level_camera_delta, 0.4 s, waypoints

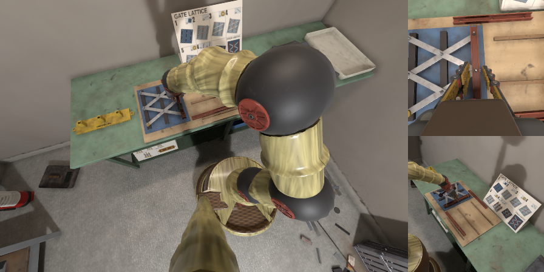R -151 645 493, -14 89 44, 95 -1 31, 34. Base. Camera 711, 0 93 36, 100 0 0

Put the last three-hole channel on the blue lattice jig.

R500467503500500500500 B500500500
